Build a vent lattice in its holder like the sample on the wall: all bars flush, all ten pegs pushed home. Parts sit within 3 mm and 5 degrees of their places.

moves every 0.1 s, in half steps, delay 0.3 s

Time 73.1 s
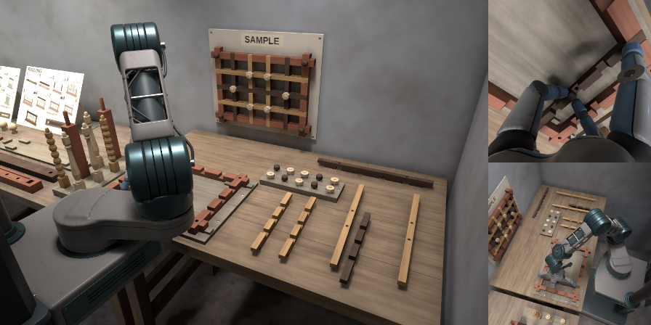C529 R424641493494600501412494547016t500483656i615500646m500518656r383500644e447535436

R588480456t500497501i508500494m500502501r494500495
R595490450500500498500r495500496
R597496450i504500497
R597498450500498498500e528492451
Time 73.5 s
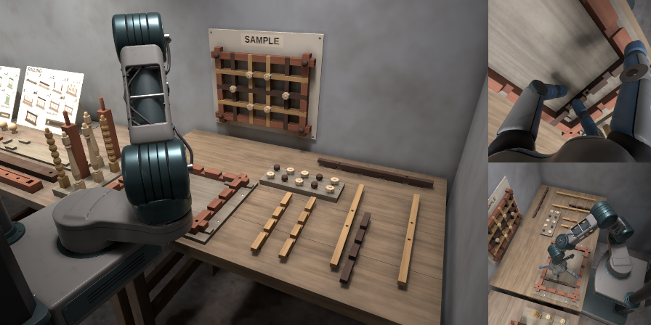C529 R438635486495600501412495547020t500481657i620500641m500520657r379500641e453529426

R597500450r499500499e526494453
R597500448e526498459
R597500450499500496500
R597500450
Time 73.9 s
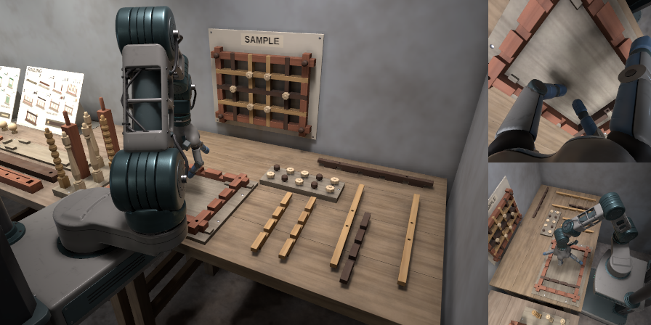C529 R459634475495600501411495546022t500479657i624500639m500520657r377500639e459527416

R597500450
R597500450498500498500
R597500450
R597500450499500496500
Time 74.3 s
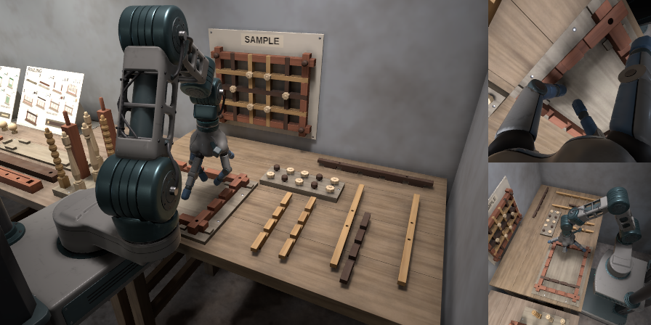C529 R480634464497600501411496546022t500479657i624500639m500520657r376500638e465526408

R595500450
R595500450
R597500450500500498500e535516482
R597502450499498496500e533516482
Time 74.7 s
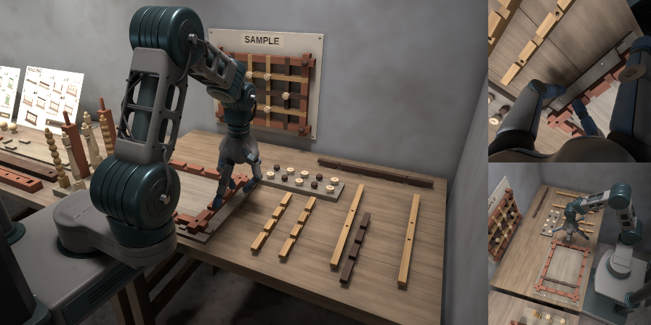C529 R500634453498600501411498546022t500479657i624500639m500520657r376500638e471526403

R593504451e536518486
R590506455e538518487
R579510460
R564516465
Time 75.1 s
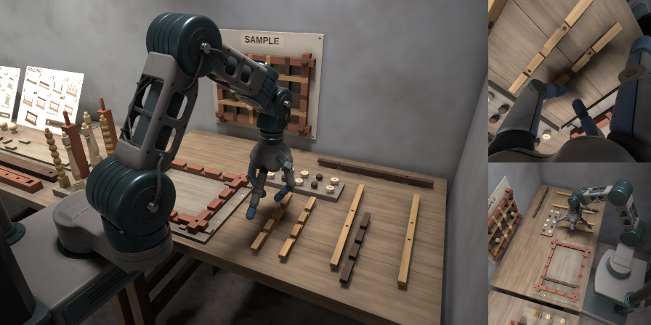C529 R521635442499600500410499545022t500479657i624500638m500520657r376500638e479530399

R543524480
R524526488
R509518496499500496500
hold
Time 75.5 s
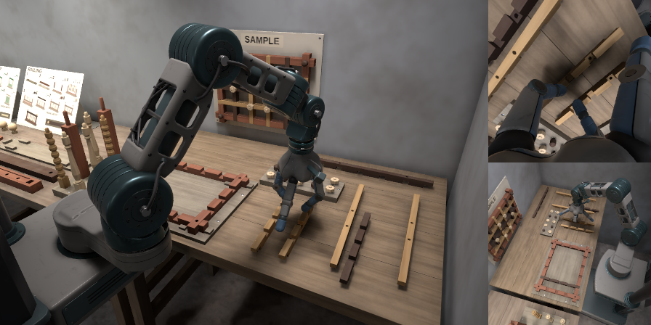C529 R535638435499600500411499545022t500479657i624500638m500520657r376500638e487534398

hold
hold
R500512500
R500524500
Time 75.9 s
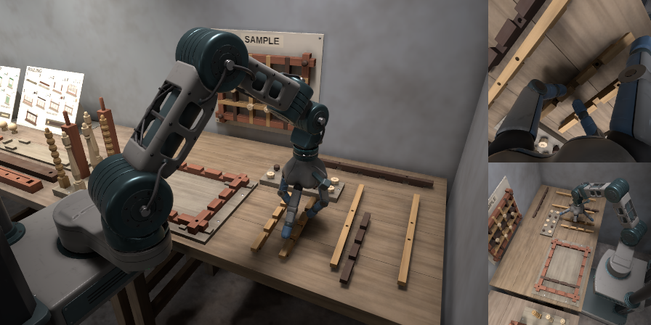C529 R536640434500600500410500545022t500479657i624500638m500520657r376500638e488535399

R500530500
R500526500502500500500
R498520500
R500514500
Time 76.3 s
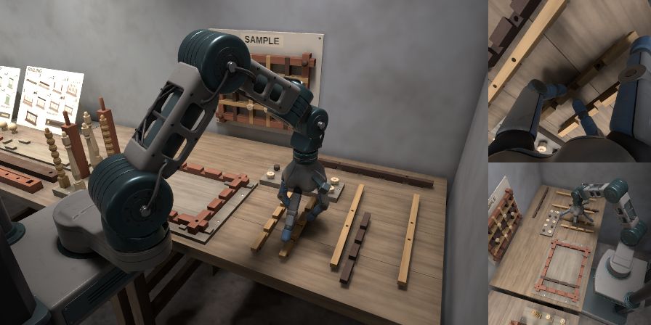C529 R536644434500600500411500545022t500479657i624500638m500520657r376500638e489536400

R500508500
hold
hold
Rt500504500m500496500
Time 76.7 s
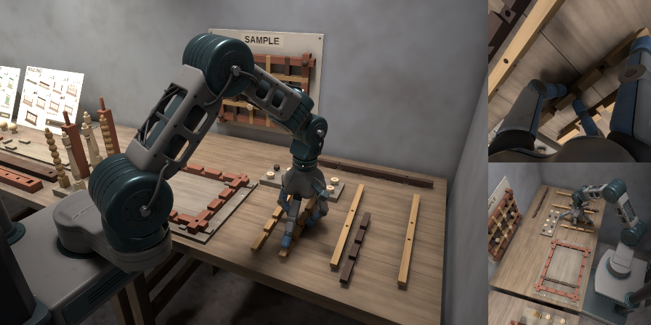C529 R536648434500600501411500545022t500479657i624500638m500520657r376500638e490538401

hold
Rt500504500m500496500
Rt500504500m500496500
Rt500504500m500496500
Rt500504498m500493497
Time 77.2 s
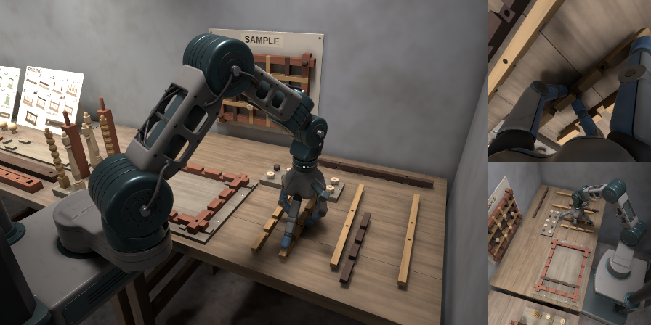C529 R536648434500600501411500545015t500483657i624500638m500517657r376500638e490538401

Rt500515491i497500502m500476485r503500502
Rt500524483i494500505m500463471r506500505
Ri493500506m500464472r507500506
Rt500524484i493500505m500463471r507500505
Rt500525482i493500505m500461467r507500505
